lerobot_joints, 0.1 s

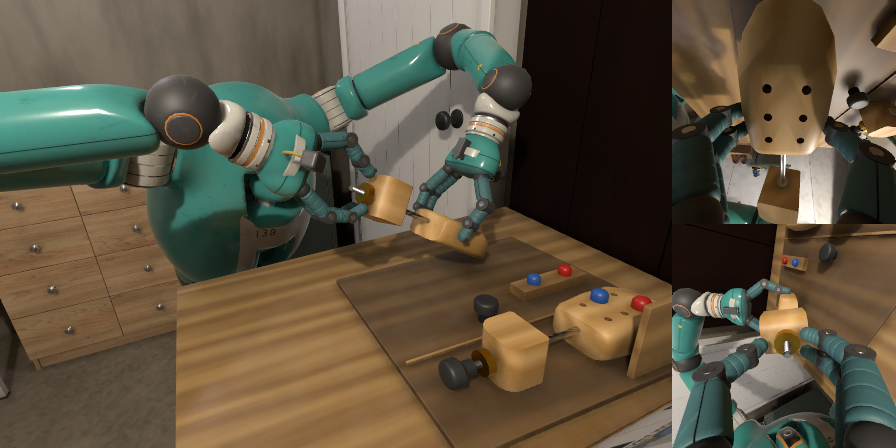R joints 96 95 -56 127 -54 35 -34, 466 -97 1017, 25 82 -52, -3 -53 -85, 35, tips 0 -27 146, 12 26 146, -12 26 147. L joints 137 63 -109 95 -35 57 20, 510 52 923, -16 -52 -84, 95 -31 1, 75, tips 0 47 145, 12 -46 146, -12 -43 147. Torso joints 371. Base. Camera 789 -464 1160, -66 65 -37, 72 69 -8
{"right_j1.pos": 96.4, "right_j2.pos": 94.8, "right_j3.pos": -56.3, "right_j4.pos": 127.0, "right_j5.pos": -53.5, "right_j6.pos": 35.3, "right_j7.pos": -34.4, "right_grip.pos": 28, "right_thumb_x.pos": 0.0, "right_thumb_y.pos": -26.7, "right_thumb_z.pos": 145.8, "right_index_x.pos": 11.5, "right_index_y.pos": 25.6, "right_index_z.pos": 146.5, "right_middle_x.pos": -11.5, "right_middle_y.pos": 26.0, "right_middle_z.pos": 147.1, "left_j1.pos": 136.5, "left_j2.pos": 62.8, "left_j3.pos": -108.8, "left_j4.pos": 94.6, "left_j5.pos": -35.0, "left_j6.pos": 56.8, "left_j7.pos": 19.9, "left_grip.pos": 59, "left_thumb_x.pos": 0.0, "left_thumb_y.pos": 47.2, "left_thumb_z.pos": 145.2, "left_index_x.pos": 11.5, "left_index_y.pos": -46.4, "left_index_z.pos": 146.2, "left_middle_x.pos": -11.5, "left_middle_y.pos": -43.0, "left_middle_z.pos": 146.7, "t1.pos": 371.4, "forward.pos": 0.0, "left.pos": 0.0, "turn_left.pos": 0.0}

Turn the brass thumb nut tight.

{"right_j1.pos": 92.1, "right_j2.pos": 94.0, "right_j3.pos": -51.0, "right_j4.pos": 127.2, "right_j5.pos": -55.8, "right_j6.pos": 36.6, "right_j7.pos": -61.0, "right_grip.pos": 28, "right_thumb_x.pos": 0.0, "right_thumb_y.pos": -26.0, "right_thumb_z.pos": 145.7, "right_index_x.pos": 11.5, "right_index_y.pos": 24.8, "right_index_z.pos": 146.4, "right_middle_x.pos": -11.5, "right_middle_y.pos": 25.7, "right_middle_z.pos": 147.0, "left_j1.pos": 136.5, "left_j2.pos": 63.0, "left_j3.pos": -108.7, "left_j4.pos": 94.6, "left_j5.pos": -34.8, "left_j6.pos": 56.9, "left_j7.pos": 19.8, "left_grip.pos": 48, "left_thumb_x.pos": 0.0, "left_thumb_y.pos": 2.4, "left_thumb_z.pos": 134.6, "left_index_x.pos": 11.5, "left_index_y.pos": -12.2, "left_index_z.pos": 139.4, "left_middle_x.pos": -11.5, "left_middle_y.pos": -7.9, "left_middle_z.pos": 138.6, "t1.pos": 371.5, "forward.pos": 0.0, "left.pos": 0.0, "turn_left.pos": 0.0}
